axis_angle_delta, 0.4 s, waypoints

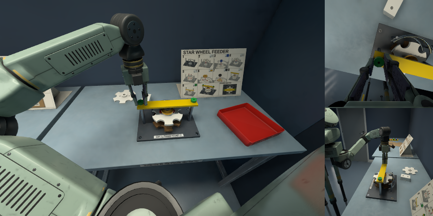R 595 -102 168, -1 0 -100, -9 -100 0, 25. Base. Head -25 43. Camera 231 -35 461, 66 -31 -69, -43 -90 0

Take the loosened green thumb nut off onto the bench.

position: 0.1 -0.1 0.2; rotation: 0.01 0.00 1.00 50.1; gripper: 0.0
base: 0.0 0.0 0.0
